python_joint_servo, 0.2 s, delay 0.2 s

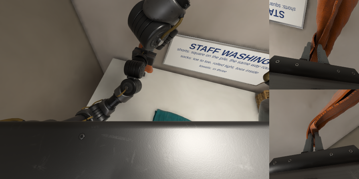R joints 130 -9 -132 122 -84 -55 -11, 611 -60 587, 98 10 -15, -17 44 -88, 7. L joints 23 -7 -53 109 38 -53 -11, 578 -86 415, 88 -41 -22, 42 91 0, 21. Torso joints 942. Base. Head 0 63. Camera 113 0 818, 45 0 -89, 0 -100 0
right.servo_j([2.272, -0.165, -2.298, 2.133, -1.469, -0.965, -0.189])
right.gripper.move(0.007)
left.servo_j([0.408, -0.125, -0.918, 1.907, 0.666, -0.928, -0.193])
left.gripper.move(0.021)
torso.move(0.942)
base.move(0.000, 0.000, 0.000)
head.move(0.000, 1.099)

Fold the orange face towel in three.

right.servo_j([2.272, -0.168, -2.299, 2.132, -1.473, -0.965, -0.183])
right.gripper.move(0.006)
left.servo_j([0.409, -0.127, -0.919, 1.903, 0.666, -0.926, -0.192])
left.gripper.move(0.016)
head.move(-0.002, 1.098)
